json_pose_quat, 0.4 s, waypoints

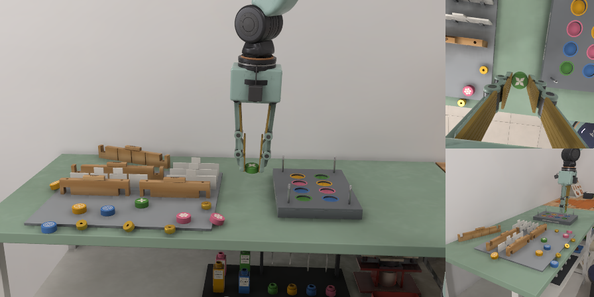R 629 11 141, 6 -3 -100, -81 -59 -3, 34. Base. Camera -81 958 530, 62 -73 -29, -76 -65 0
{"arm": {"position": [0.629, 0.011, 0.141], "rotation": [0.000, 0.890, -0.455, 0.031], "gripper": 0.034}, "base": [0.000, 0.000, 0.000]}

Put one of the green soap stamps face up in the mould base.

{"arm": {"position": [0.548, -0.089, 0.126], "rotation": [-0.001, 0.895, -0.446, 0.002], "gripper": 0.024}}
